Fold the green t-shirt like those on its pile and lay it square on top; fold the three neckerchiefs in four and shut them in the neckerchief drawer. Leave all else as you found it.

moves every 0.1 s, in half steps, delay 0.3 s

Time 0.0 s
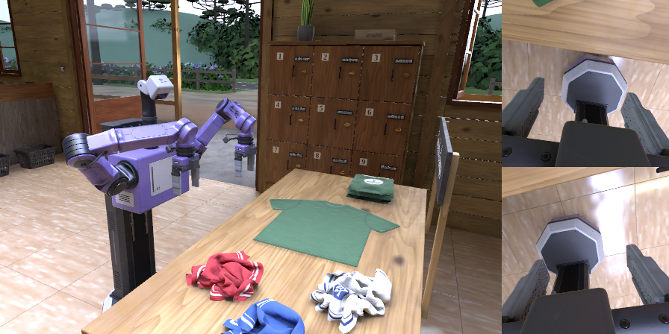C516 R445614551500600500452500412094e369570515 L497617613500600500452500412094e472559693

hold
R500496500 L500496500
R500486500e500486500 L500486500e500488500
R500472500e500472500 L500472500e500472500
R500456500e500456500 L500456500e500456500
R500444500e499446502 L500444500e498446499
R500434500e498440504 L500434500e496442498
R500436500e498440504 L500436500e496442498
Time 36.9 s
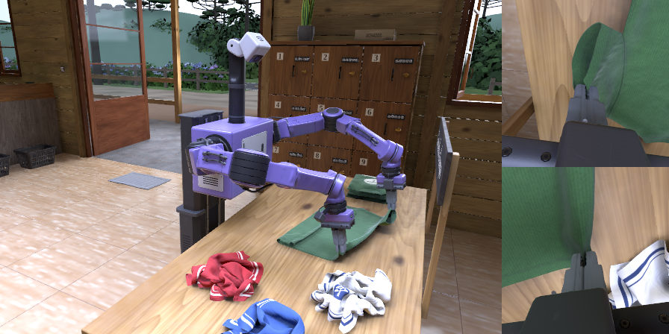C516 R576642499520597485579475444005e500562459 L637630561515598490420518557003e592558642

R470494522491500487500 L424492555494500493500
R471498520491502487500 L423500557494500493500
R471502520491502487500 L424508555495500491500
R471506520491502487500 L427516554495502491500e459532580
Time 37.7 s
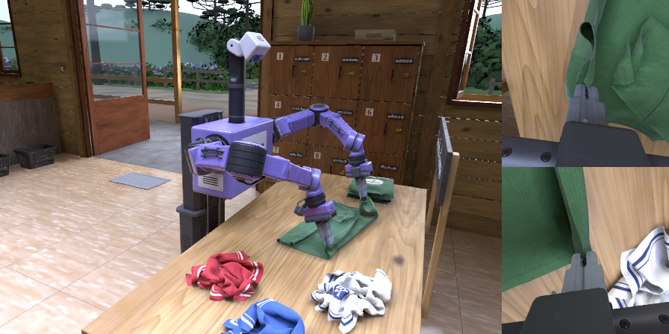C516 R567640505533591475573458446005e499559459 L615627577523596483423529556003e583559667

R484518510491500487500 L457546531495500491500
R487520509491502487500 L464546525493500490500
R490520508491502487500 L471546520493502490500
R490520507491502487500 L477546516493502492500
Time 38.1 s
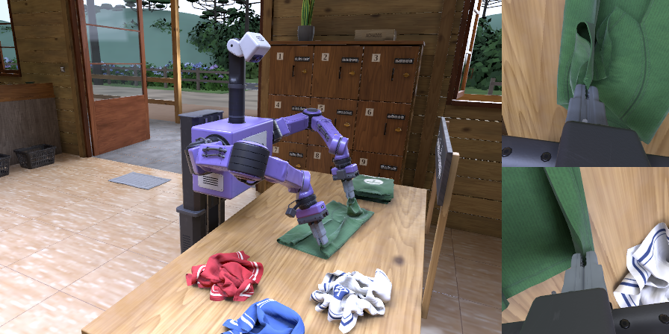C516 R564642508540587470570450448005e501559460 L606632585527594479425534556003e576566677

R493518506491500487500 L483544512494502493500
R494516504489500486500 L487542509495502491500
R497516501489500486500 L491538505493502490500
R499514502491502487500 L494534504493500490500
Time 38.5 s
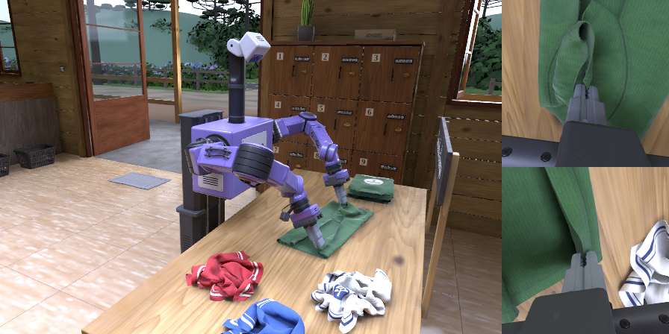C516 R562646509546581465565442451005e505561462 L600641589532591475427541555003e571572684

R500510500493502490500 L497524501
hold
R500502500499500497500 L500504500
hold
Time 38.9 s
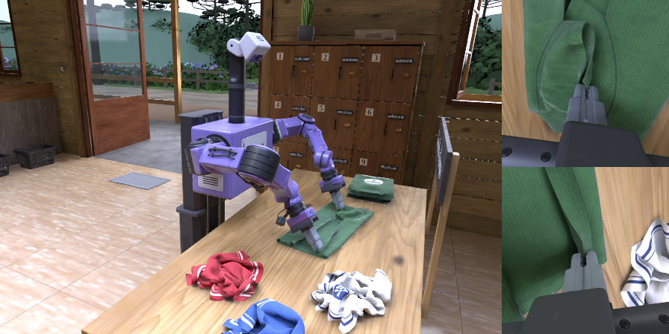C516 R561648509551576460561435454005e508563464 L599646590536589472429545554003e569574685

hold
hold
R500496500500500500515 L500496500500500500517
R498490499500500500529 L499492502502500501531
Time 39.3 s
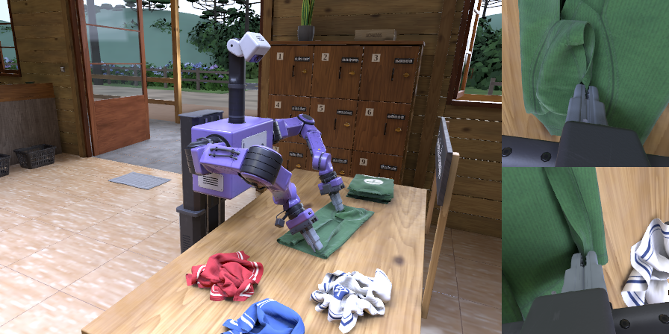C516 R561649510553574459559433455005e509564465 L599648590537588472430547553003e569574685

R491482505503500503500 L493486506507500510500
R482484511507500510500 L486480511513500519500
R479474517511500514500 L483470512518500524500
R476468518514500517500e474478486 L482464511519500526500
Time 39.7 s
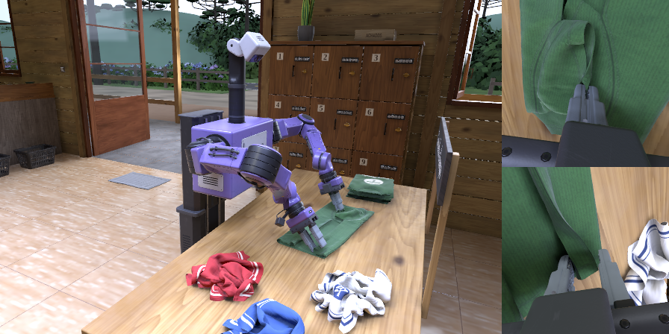C516 R561648510553574459559433455033e509563465 L599647590537589472430547554003e569574685

R474462519517500521500e468478483 L482458511519502526500
R476460518518500524500 L484456510520502524500
R483454512521508525500 L491452505517502521500
R491450505523514526497 L501448498514500517500
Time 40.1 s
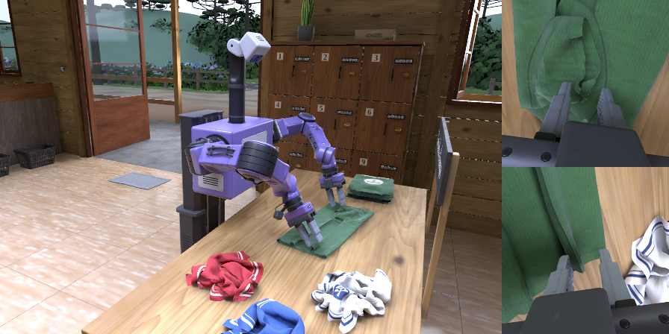C516 R557643513546581465564442450034e505559463 L596642592524595482424530558034e571571683

R497444501526522525500 L507446494510500516500
R500442500528524526500 L510444492509500513497
R500440500528524526500e471480491 L510444492508500512500
R500440500528524526500e475484493 L510444492508500510500
